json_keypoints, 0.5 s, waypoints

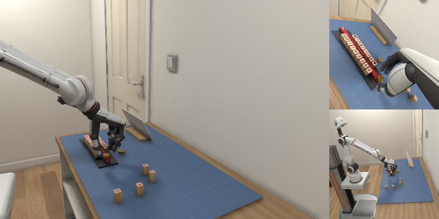R 524 22 79, 0 0 -100, 86 51 0, 42, tips 21 35 177, 33 98 178, 9 98 178, -14 57 94, -30 55 84. Base. Camera 344 -891 489, 41 87 -26, 91 -42 3
{"arm": {"points": [523.3, 21.9, 199.4, 497.2, 6.1, 79.3, 550.7, 37.6, 79.6], "thumb": [21.3, 34.9, 176.7], "index": [33.2, 98.4, 178.3], "middle": [9.2, 98.1, 178.2], "ring": [-14.3, 57.3, 94.0], "little": [-30.1, 55.3, 84.4]}, "base": [0.0, 0.0, 0.000]}

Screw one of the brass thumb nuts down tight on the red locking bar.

{"arm": {"points": [525.0, 20.8, 199.2, 514.1, -9.0, 79.4, 535.2, 49.6, 79.1], "thumb": [21.6, 35.3, 176.6], "index": [33.2, 98.5, 178.4], "ring": [-14.4, 57.4, 93.9], "little": [-29.6, 55.2, 84.4]}, "base": [0.1, 0.0, 0.000]}
